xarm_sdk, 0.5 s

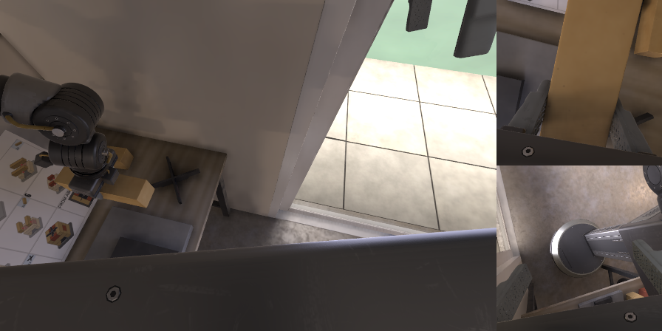R 331 -211 1358, -43 -20 -88, -89 25 38, 110. L 393 357 929, 10 31 -94, 96 -28 0, 57. Base. Camera 116 -4 1495, 47 -4 -88, -8 -100 0
right.set_servo_cartesian([331.3, -210.9, 1357.8, 156.8, -16.6, -98.7])
right.set_gripper_position(850)
left.set_servo_cartesian([393.4, 357.1, 929.5, 179.7, -19.1, 73.6])
left.set_gripper_position(440)
base.move(0.0, 0.0, 0.0)

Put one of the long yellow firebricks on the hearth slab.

right.set_servo_cartesian([330.2, -211.7, 1358.1, 156.9, -16.6, -98.7])
left.set_servo_cartesian([315.9, 313.4, 864.5, 180.2, -19.0, 72.7])
left.set_gripper_position(363)
